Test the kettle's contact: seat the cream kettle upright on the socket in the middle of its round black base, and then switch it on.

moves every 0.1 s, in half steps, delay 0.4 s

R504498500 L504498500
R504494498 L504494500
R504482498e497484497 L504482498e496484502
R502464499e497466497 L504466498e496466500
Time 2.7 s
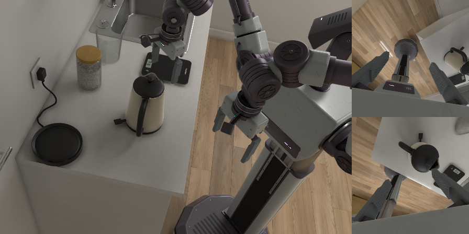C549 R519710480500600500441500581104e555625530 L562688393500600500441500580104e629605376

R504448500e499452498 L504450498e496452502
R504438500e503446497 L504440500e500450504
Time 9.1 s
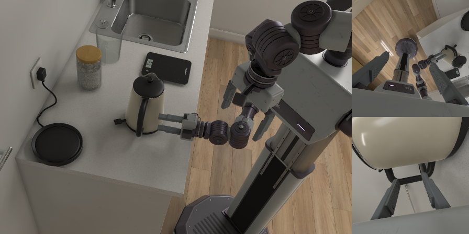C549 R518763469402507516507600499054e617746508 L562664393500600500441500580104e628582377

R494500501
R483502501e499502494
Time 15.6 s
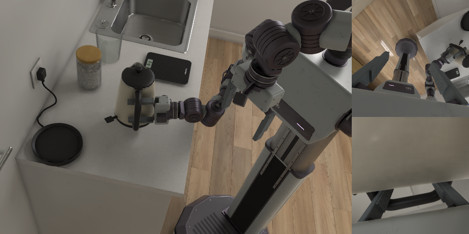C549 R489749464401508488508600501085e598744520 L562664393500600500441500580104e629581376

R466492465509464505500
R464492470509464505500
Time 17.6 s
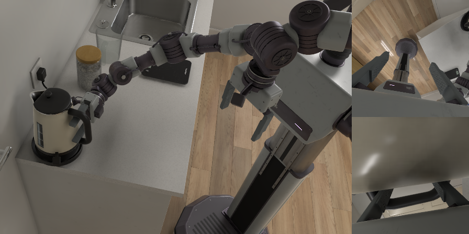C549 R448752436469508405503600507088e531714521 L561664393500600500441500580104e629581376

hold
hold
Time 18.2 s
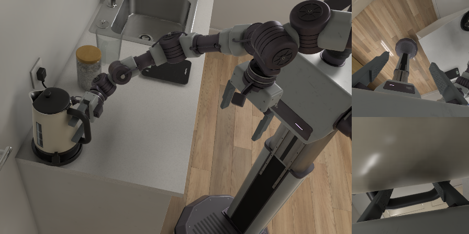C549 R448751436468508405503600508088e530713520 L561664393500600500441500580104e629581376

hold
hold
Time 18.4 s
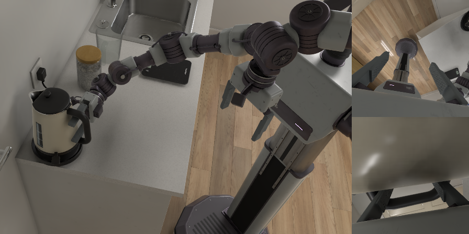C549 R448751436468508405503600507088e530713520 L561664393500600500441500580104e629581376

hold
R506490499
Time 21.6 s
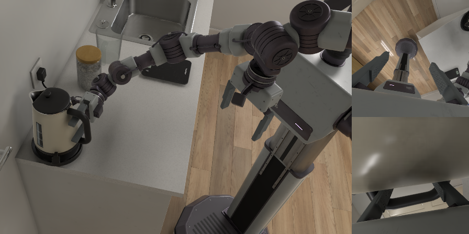C549 R448751436468508405503600507088e530713520 L561664393500600500441500580104e629581376

R507526497508500512500
R506520499
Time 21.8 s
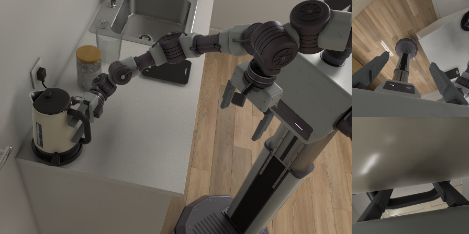C549 R448752436468509406502600509088e530713520 L561664393500600500441500580104e629581376

R505510502502500504500
R504506505502500499500
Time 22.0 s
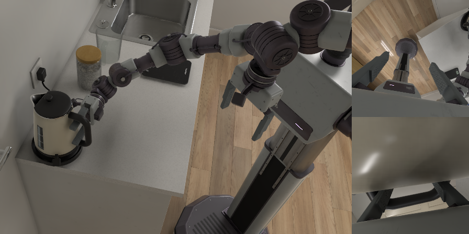C549 R449756435468511406500599512088e530714519 L561664393500600500441500580104e629581376

R504500505
hold
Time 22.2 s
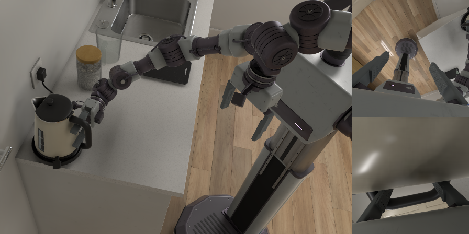C549 R449760435468512406499599513088e530715517 L561664393500600500441500580104e629581376

hold
hold
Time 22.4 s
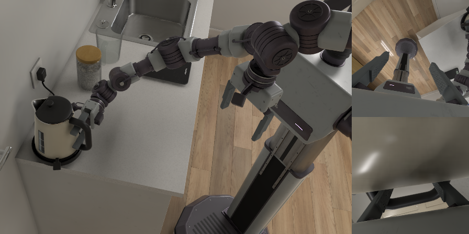C549 R449761435468512406499599513088e530716516 L561664393500600500441500580104e629581376

hold
hold
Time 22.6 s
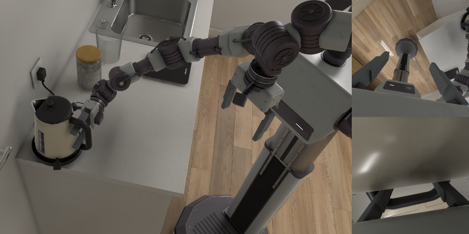C549 R449762435469513406499599513088e529716515 L562664393500600500441500580104e629581376

hold
hold
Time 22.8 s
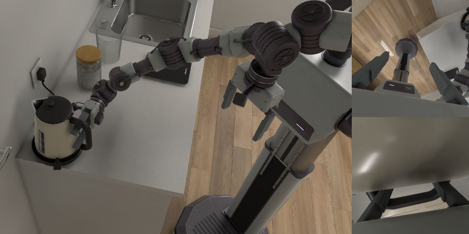C549 R449762435469512406499599513088e529716515 L562664393500600500441500580104e629581376

hold
hold
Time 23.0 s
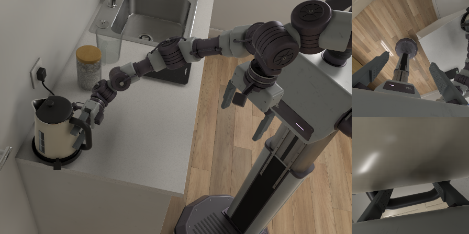C549 R449762435469512406499599513088e529716515 L562664393500600500441500580104e629581376

hold
hold
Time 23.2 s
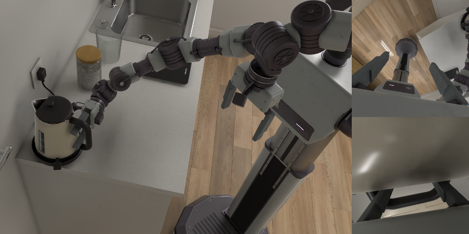C549 R449762435469512406499599513088e529716515 L562664393500600500441500580104e629581376

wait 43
R503498501501500502490
R503498501501500502490
R503498501501500502490
R505500502503500501493
R506502504502500499460
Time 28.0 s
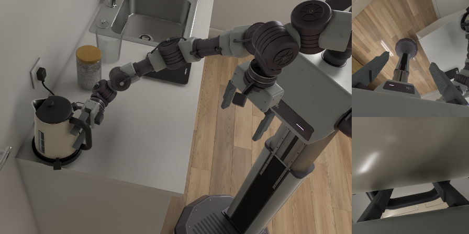C549 R449762435468512406499599513088e529716515 L562664393500600500441500580104e629581376

R514500511502500499460
R522498523500502500460
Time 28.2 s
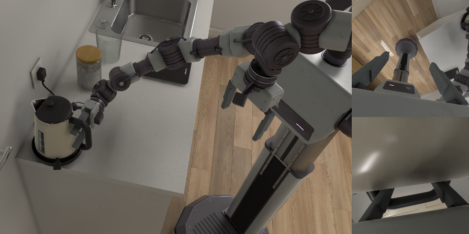C549 R449761435468512406499599513080e529716515 L562664393500600500441500580104e629581376

R526494547502506499460
R533494566504512494460
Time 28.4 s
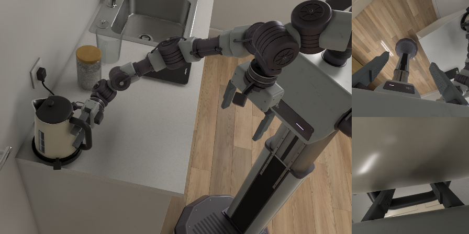C549 R449761436468512406499599514075e529716515 L562664393500600500441500580104e629581376

R549492563507522490460e560482592
R569496541507530486463e570480595
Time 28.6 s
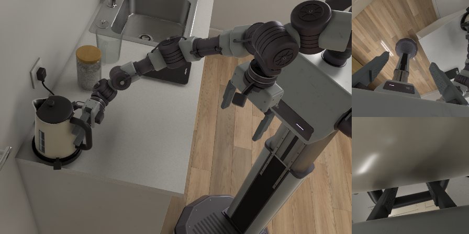C549 R450761437468513406499599514059e529716516 L561664393500600500441500580104e629581376

R577498500509534485500e566488571
R574502464508538483500e553506539
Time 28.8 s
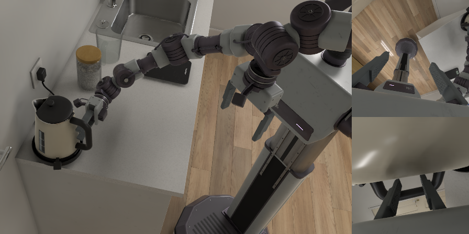C549 R452761442466514407500599515041e532716521 L561664393500600500441500580104e629582376

R565506440510538482500e541528508
R552512432510538482500e532548483
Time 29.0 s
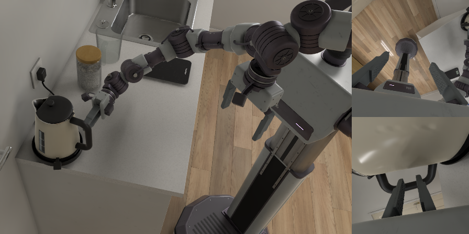C549 R456761448459518410505598517023e538714530 L562664393500600500441500580104e629581376

R532512430510538482500e521564455
R516514429510538482500e512574431
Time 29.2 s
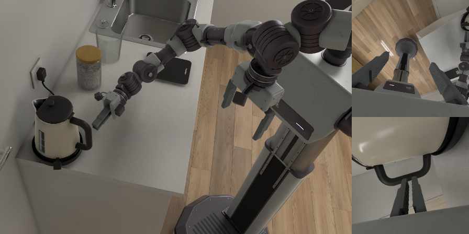C549 R464761448450523416513597519005e545712538 L562664393500600500441500580104e629582376

R497514427510538482500e501580407
R484516426510538484500e493576389
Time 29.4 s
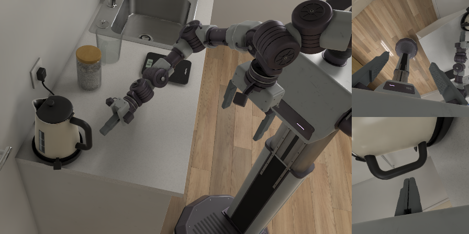C549 R470762441441529424521596520000e549714540 L562664393500600500441500580104e629582376

R471514427511538482500e485570371
R462514432511538482500e481554363
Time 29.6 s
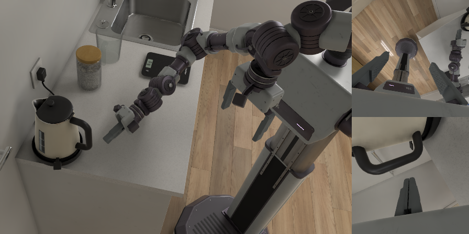C549 R472763434434535433529594519000e551720536 L562664392500600500441500580104e629582376

R451518441511538482500e473536359
R439522453511538482500e464516363
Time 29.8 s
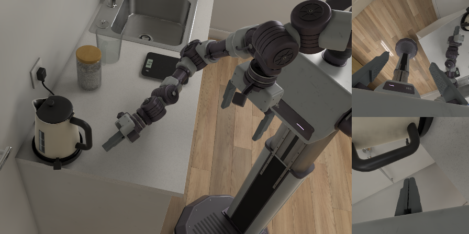C549 R471765428428541443537591518000e552727528 L562664393500600500441500580104e629581376

R426524479511538482500
R418524503510538482500
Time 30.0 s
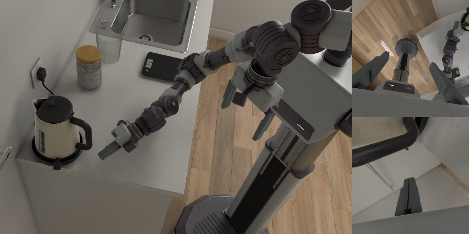C549 R468766420424547454545588516000e551734516 L562664393500600500441500580104e629582376

R411524527510538484500
R410524543510538484500
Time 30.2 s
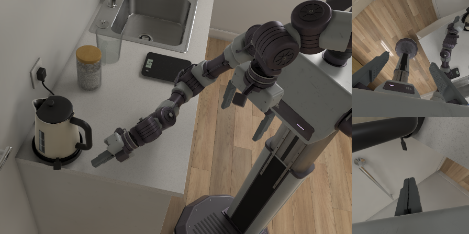C549 R463769414422553466552584513000e549738503 L562664392500600500441500580104e629581376

R417522549509534485500
R425518548508528488500
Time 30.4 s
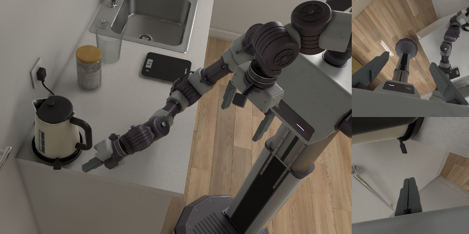C549 R455771412422559477559581509000e545739490 L562664392500600500441500580104e629581376

R446514536506518493500
R463508526503510497500
